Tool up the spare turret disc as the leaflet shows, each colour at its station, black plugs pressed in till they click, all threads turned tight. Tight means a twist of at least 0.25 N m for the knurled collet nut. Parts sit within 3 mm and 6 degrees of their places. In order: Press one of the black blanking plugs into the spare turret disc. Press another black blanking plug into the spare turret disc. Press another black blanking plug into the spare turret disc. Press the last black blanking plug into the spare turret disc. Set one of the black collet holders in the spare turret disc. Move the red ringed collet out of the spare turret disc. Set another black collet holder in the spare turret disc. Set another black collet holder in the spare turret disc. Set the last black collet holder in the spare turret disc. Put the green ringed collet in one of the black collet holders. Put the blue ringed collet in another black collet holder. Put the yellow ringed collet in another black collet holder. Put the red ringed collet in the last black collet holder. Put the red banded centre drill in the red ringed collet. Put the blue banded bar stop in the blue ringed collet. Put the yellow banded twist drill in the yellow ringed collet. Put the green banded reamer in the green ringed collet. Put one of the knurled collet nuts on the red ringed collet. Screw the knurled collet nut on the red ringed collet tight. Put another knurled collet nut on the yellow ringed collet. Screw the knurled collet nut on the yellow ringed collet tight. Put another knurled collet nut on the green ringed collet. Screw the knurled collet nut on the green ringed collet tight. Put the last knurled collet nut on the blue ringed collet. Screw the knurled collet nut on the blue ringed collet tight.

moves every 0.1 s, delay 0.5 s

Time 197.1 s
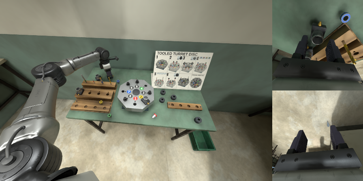C553 R606592197500600500600500497061e604566118 L441637398500600500542500409048e397578331 E540554

L500500500500500500460
L500500500500500500460
L500500500500500500460
hold
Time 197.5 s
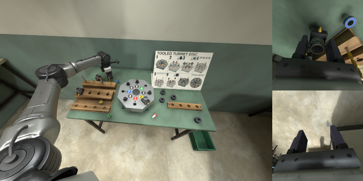C553 R604593196500600500600500497061e602567116 L441643397500600500542500409048e396581330 E540554

L500500500500500500461
hold
hold
hold
L503492499
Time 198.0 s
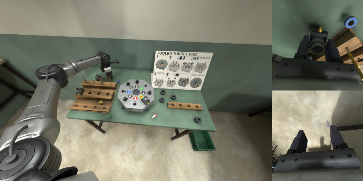C553 R604593196500600500600500497061e602567116 L440643397500600500542500409034e396581330 E540554

L509484496500499500500
L523474491500497500500
L536467485500496500500
L547467480500495499500e511490506
L552471477500494499500e518491509
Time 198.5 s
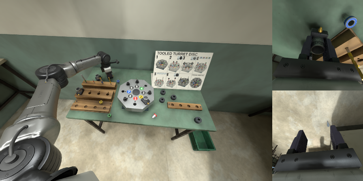C553 R604593196500600500600500497061e602567116 L441642396500600500542500409031e396581330 E540554

L554474476500494500500e522494509
L554474476500494500500e526494510
L553473476500494500500e529493510
L553473476500495500500e531492509
